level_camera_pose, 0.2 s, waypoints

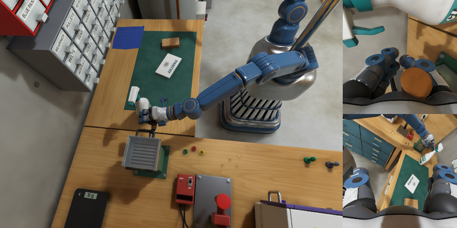R 175 562 844, -8 45 -89, -91 -40 -12, 115, tips 0 -72 116, 15 70 117, -15 70 117. L -185 712 279, -95 29 -5, 30 95 -4, 0, tips 0 10 115, 15 -11 120, -16 -11 119. Camera 1762, -9 92 39, 100 9 0
R544640461492545411409460488115t500500500i500500500m500500500 L454678320405529495530595496000t500500500i500500500m500500500

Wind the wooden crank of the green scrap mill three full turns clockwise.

L442676321401503488503600500000t500501500
